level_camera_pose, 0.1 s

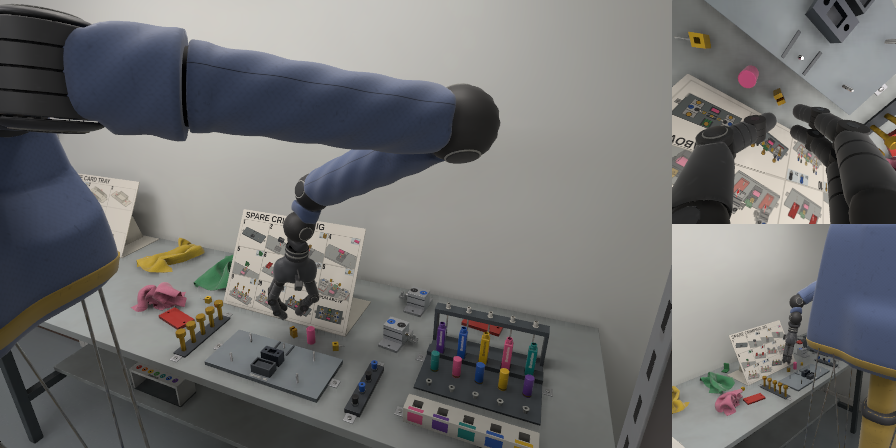R -138 662 1007, -15 98 14, -98 -13 -14, 19, tips 0 -22 177, 15 21 179, -15 20 178. Base. Camera 1543, -1 38 92, 100 3 0
R466665502485598514402487486019t500500500i500500500m500500500 B500500500

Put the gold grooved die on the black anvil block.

R466670502487598513401489487019
